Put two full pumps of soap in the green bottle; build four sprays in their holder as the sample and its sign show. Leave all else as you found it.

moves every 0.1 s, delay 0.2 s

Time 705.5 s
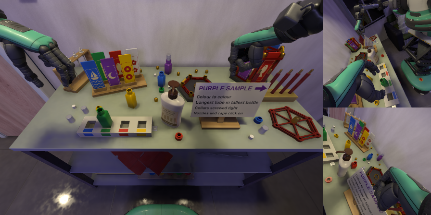C549 R551557334502600499450502587000t521544580i517548625m506543574r490540566l478539560e616528253 L427552318502598482401500488052t515486624i524420625m506420625r490460566l478461560e369532254 E500540

B514431500
B514432500
B514433500
L499500500501500500500 B513436500
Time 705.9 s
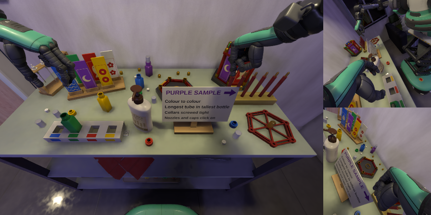C549 R551557334501600499450502587000t521544580i517548625m506543574r490540566l478539560e615528253 L427552318502598482401500488052t515486624i524420625m506420625r490460566l478461560e368532253 E500540

B512441500
B511446500
B509452500
L497500499 B508459500
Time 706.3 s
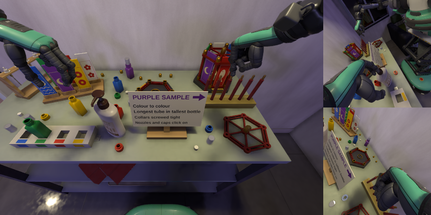C549 R551557334501600499450502587000t521544580i517548625m506543574r490540566l478539560e618528253 L427552318502599483401500488052t515486624i524420625m506420625r490460566l478461560e372532254 E500540

B507467500
B505476500
B503485500
hold
